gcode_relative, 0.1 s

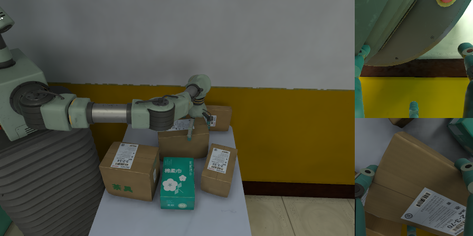R 590 -369 877, 0 5 -100, -81 58 3, 137, tips 0 -67 150, 71 34 147, -75 37 144. L 46 231 375, 12 0 -99, -94 32 -11, 142, tips 0 82 147, 71 -41 147, -71 -41 147. Camera -48 -934 1598, 54 57 -62, 73 -68 1

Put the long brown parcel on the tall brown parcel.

T1 G91 G1 X-0.5 Y0.2 Z0.3 A0.0 B0.0 C0.0 S121.6
T1 M100 (thumb) 0.0 1.6 -0.2
T1 M100 (index) -1.1 -0.5 -0.4
T1 M100 (middle) 1.6 0.0 -0.4
T2 G91 G1 X-0.1 Y0.0 Z0.0
